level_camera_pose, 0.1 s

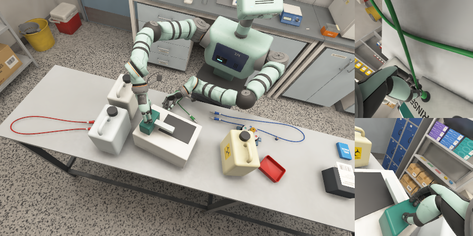R -49 651 403, 20 98 -3, 4 -4 -100, 26, tips 15 20 104, 20 59 105, 5 59 105. L 29 800 549, -36 20 -91, 85 -34 -41, 0, tips 13 -33 105, 21 -44 106, 5 -46 105. Base. Camera 853, 9 85 52, 99 -11 0
R488663351520598497504496400026t500500500i500500500m500500500 L507700387464520409585466459000t500500500i500500500m500500500 B500500500

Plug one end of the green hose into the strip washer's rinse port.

R487667351521598499504498400032t493497500i500501500m500506504 L507700386464520409585466459000t502478489i496512494m499510494
